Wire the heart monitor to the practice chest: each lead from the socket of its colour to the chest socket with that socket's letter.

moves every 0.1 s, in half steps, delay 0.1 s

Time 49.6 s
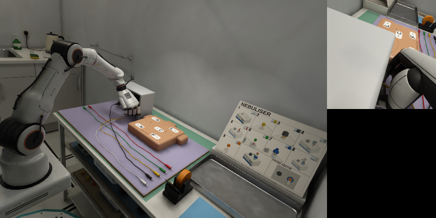C524 R472650539513594531569514429000t523554654i526578657m509564589r486561580l468559572e405547450

hold
R505494504t503512495i502487493
R504494502t501500500i500499500
Rt500499500i500501500
R503496499t500498500i500502500
R499498497t500498499i500502499
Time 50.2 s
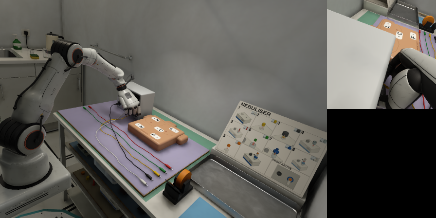C524 R473649539513594531569514429000t523552654i526579657m509564589r486561580l468559572e405547450

Rt500497500i500503500
Rt501494500i499507500m500498506r500499502l501498504
Rt501496501i499506500m500497510r500497509
Rm499499512r500499507l501497508
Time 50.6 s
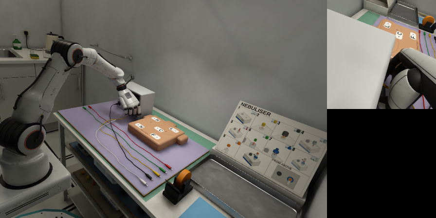C524 R473649539513594531569514429004t523548654i525585657m509562592r486560581l469558574e405547450

Rt501499500m499500509r500499504l500499505
R499488493m500501506r500498505l500500505
R495476487t501500500l501500502
R487470479m500500503r500498504l501500502
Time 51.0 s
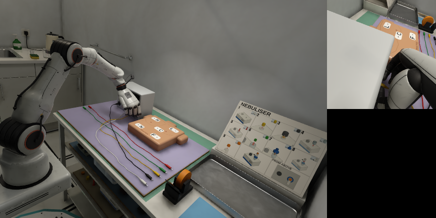C524 R472648539513594531569514429007t524546654i525588657m509562603r486557589l469556581e405546449

R479474472r500500503l501500502
R471482464r500501502
R468490461r500501502l501500502
R473494467l501499501
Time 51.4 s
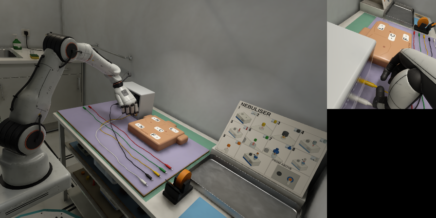C524 R467643532513594531569514429007t525546655i525588657m509561605r486557593l470556583e402541443

R481496477
R490496487
R498498495
hold
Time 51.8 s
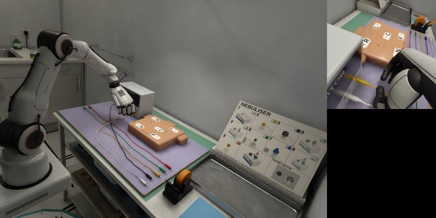C524 R464643529513594531569514429007t525546655i525588657m509561605r486557594l470555584e400538438

hold
R489498500498494499500t500499500
R477500503499488497500
R463500506502480496500
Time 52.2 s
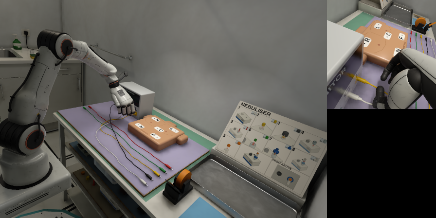C524 R462643529512594531571513431007t525546655i525588657m509561605r486557594l470555584e399538439

R454500507502472496500
R444500509500466494500
R439502512500464494500
R438502513500464494500
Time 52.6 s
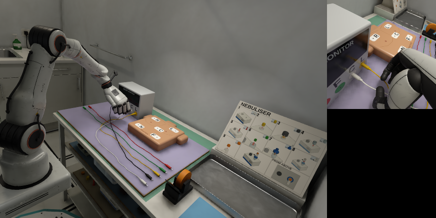C524 R451644532509594533585510448007t524546655i525588657m509561605r486557594l470555584e395535434

R438500513502464494500
R438500513502462496500
R439500512500464496500
R438500513500464494500
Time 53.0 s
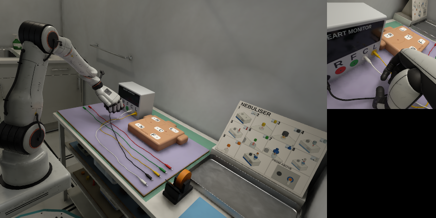C524 R437644535504594535596506474008t524546655i525588657m509561605r486557594l470555584e391533429

R438502513502462494500
R438502513502462496500
R439502512500462496500
R440500514500464494500
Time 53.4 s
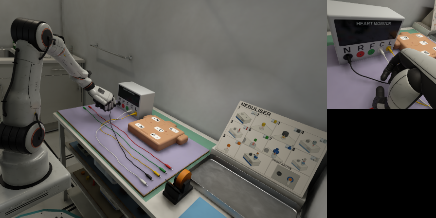C524 R423645539498594535600501502008t524546655i525588657m509561605r486557594l470555584e387531424

R440500514502464494500
R438502513502462496500
R440502514502462496500
R440502514502464496500
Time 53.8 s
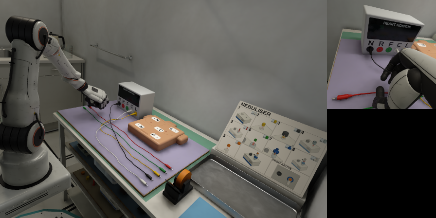C524 R409646543493594534595496530008t524546655i525588657m509561605r486557594l470555584e385530422

R440502514502464496500
R440504514500464496500
R442506515500464496500
R445508514502466496500
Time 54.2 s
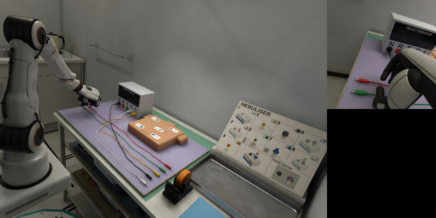C524 R395647546488594531583492555008t524546655i525588657m509561605r486557594l470555584e384530421

R455508510502470496500
R469508507501478498500
R483508504503486499500
R493504501
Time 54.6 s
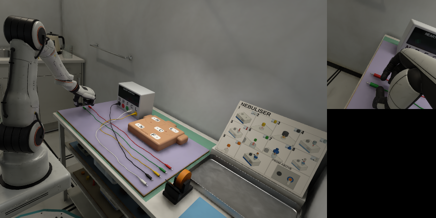C524 R386649548486595528571490570008t524546655i525588657m509561605r486557594l470555584e383530422

hold
R501498498499500502500
hold
hold
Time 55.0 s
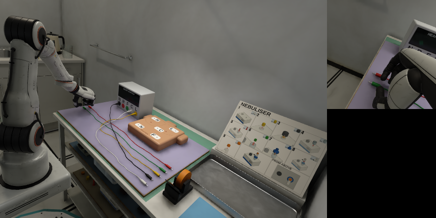C524 R386650549485595528569490571008t524546655i525588657m509561605r486557594l470555584e383530422

R505508509
R509518519502498501500
R508526516
R506524507
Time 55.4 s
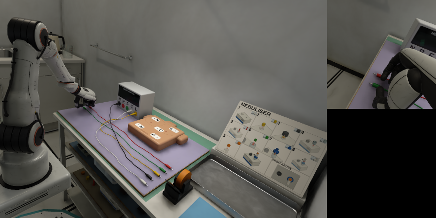C524 R387653551484595528569490572008t524546655i525588657m509561605r486557594l470555584e384531426

R502520501
R501516498
R501512498
R501510498
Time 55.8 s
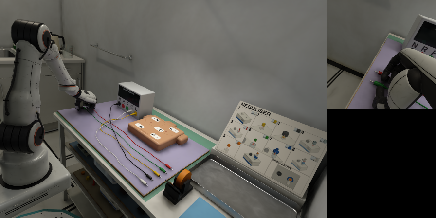C524 R387658552484595528569490572008t524546655i525588657m509561605r486557594l470555584e384533430

hold
R501504498
hold
Ri500501500
